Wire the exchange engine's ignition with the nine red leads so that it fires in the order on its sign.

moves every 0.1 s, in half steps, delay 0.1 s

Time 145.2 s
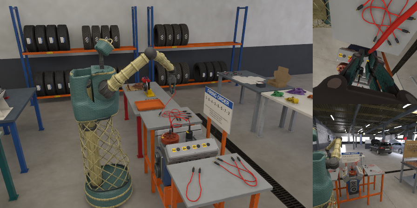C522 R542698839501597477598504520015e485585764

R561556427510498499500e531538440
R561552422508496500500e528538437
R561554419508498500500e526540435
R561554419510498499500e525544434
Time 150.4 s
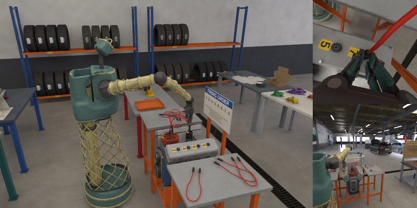C522 R579757783501600498597500525015e504627726

R499502499
R497490503
R499490501500500500500
R500496500
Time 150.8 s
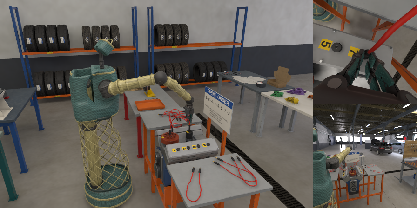C522 R579756783501600498597500525015e503626726

R499504501
R499506504
R499508504
R497508503
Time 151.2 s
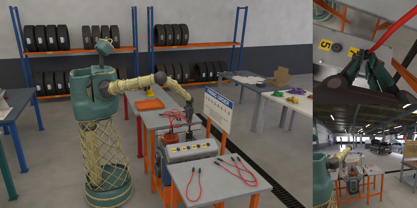C522 R579757783501600498597500525015e504627727

R499510501
R499512499
R500514497
R500516494
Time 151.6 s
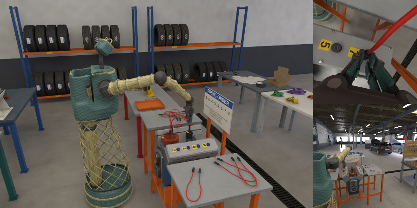C522 R579757783501600498597500525015e504627727

R502516493
hold
hold
R500512497
R499508499
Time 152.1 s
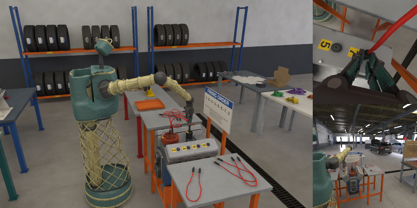C522 R579757783501600499597500525015e504627726

R497498503e499498499
R497486511
R494474517
R494468517
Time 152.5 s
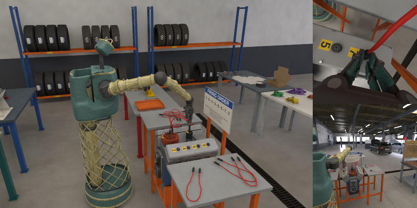C522 R579756784501600498597500525015e503625727

R496476513
R497486508
hold
R500498500
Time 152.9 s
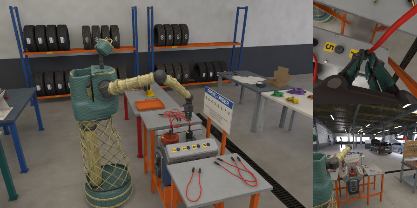C522 R578751787501600498597500525015e503623727

hold
hold
hold
hold
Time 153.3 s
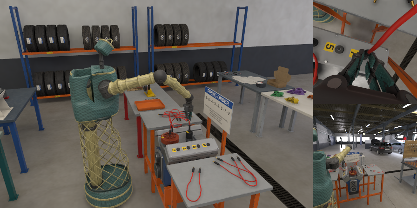C522 R578751787501600498597500525015e503623727

R501510496
R503520489
R503526486
R504522487
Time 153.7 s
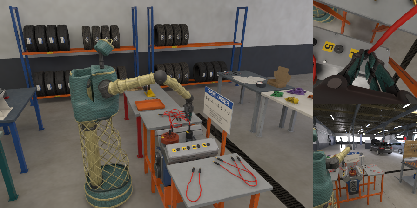C522 R578753785501600498597500525015e503624727

R502516493
R499510499
R497506503
R497508503
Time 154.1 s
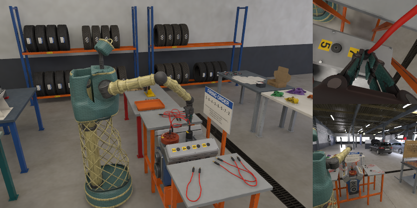C522 R579757784501600498597500525015e504627727

R497510503501498501500
R499512501
R500514497
R500518494
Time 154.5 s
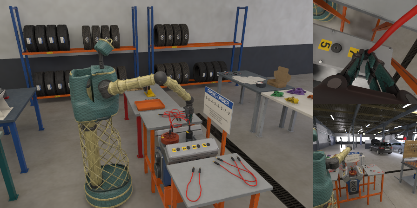C522 R579757784501600498597500526015e504627727

R500518494
hold
hold
R500508497
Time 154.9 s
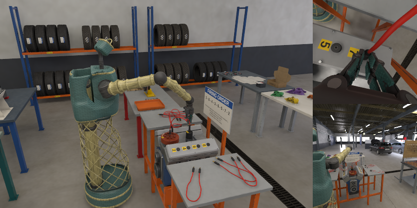C522 R579757783501600499597500526015e504627726

R500500500e499500496
hold
R499498499
hold
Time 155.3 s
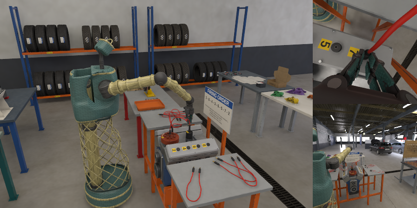C522 R579757783500600498597500526015e504627726

R496500501
hold
R497502503
R500502503
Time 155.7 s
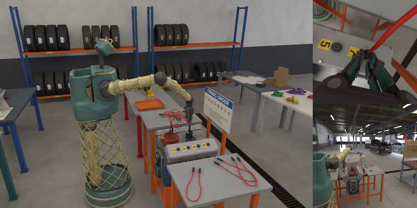C522 R579757783501600498597499526015e504627726

hold
R501502501
hold
R501500499
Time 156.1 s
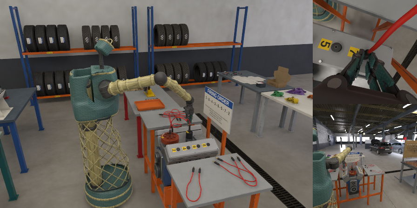C522 R579757783501600498597500526015e504627726

R500500497
R499502499
R499504501
R500506500
